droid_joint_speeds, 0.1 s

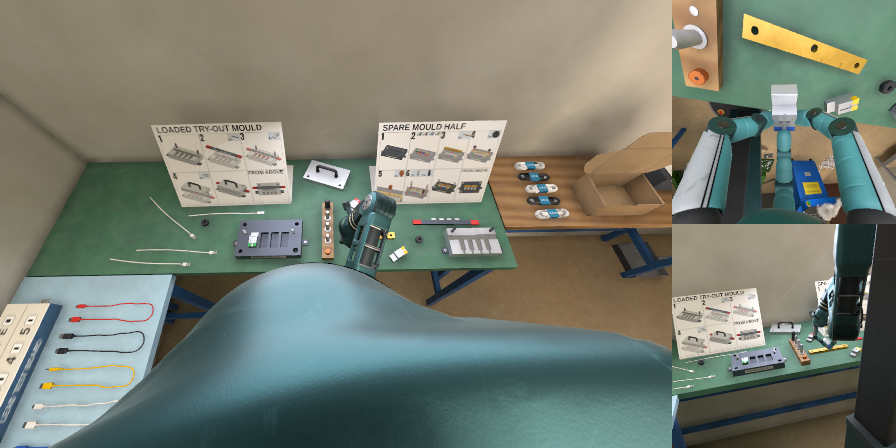R joints 32 10 98 29 -110 95, 378 -168 94, -13 -17 -98, -44 -87 21, 20, tips 0 -20 151, 18 11 152, -12 7 151. Torso joints 834. Base. Camera 91 -15 860, 45 -11 -89, -24 -97 0

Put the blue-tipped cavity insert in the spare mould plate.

[-0.04, -0.46, 0.72, 0.34, 0.46, 0.03, 0.96, 0.000, 0.000, 0.000, 0.000, 0.000, 0.000, 0.000, 0.000, 0.000, 0.000, 0.000, 0.000, 0.00]
